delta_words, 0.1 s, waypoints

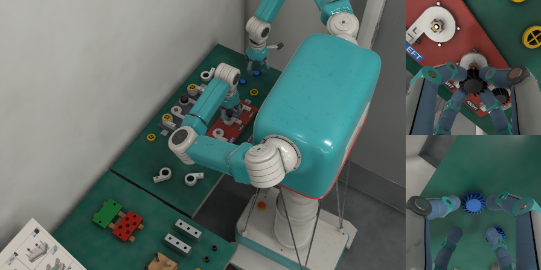R 124 1571 1378, 0 100 -1, -64 0 -77, 44, tips 0 -29 123, 28 0 123, 0 29 123, -28 0 123. L 7 1550 1144, 1 100 1, -89 0 45, 24, tips 0 18 122, 19 0 121, 0 -19 122, -18 0 122. Base. Camera 2415, -5 83 56, 100 6 0

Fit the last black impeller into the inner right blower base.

R down 1 tipaway 0 close 1t500500500i500500500m500500500r500500500 L left 1 down 1 tipaway 0 close 14t500480489i472500483m500530481r528500482 B501500500
